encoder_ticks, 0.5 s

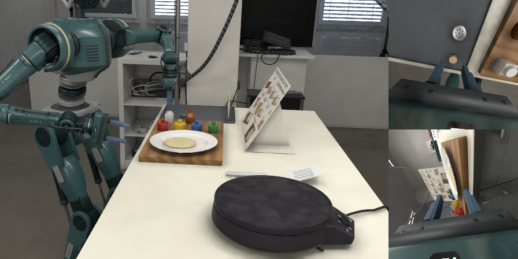R joints -37 44 -5 130 46 -6 74, 362 -197 921, 83 51 -24, -20 -12 -97, 50. L joints 92 78 -112 135 -104 76 -102, 302 292 929, 0 0 -100, 34 -94 0, 41. Torso joints 443. Base. Camera 1208 -1494 1432, -38 87 -30, 91 41 3
1624,2548,1987,3527,2566,1978,2894,50,3099,2935,777,3582,867,2914,889,41,443,0,0,2048

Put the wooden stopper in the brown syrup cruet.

1623,2548,1987,3527,2566,1978,2893,50,3065,2901,707,3547,795,2838,912,41,443,0,0,2048
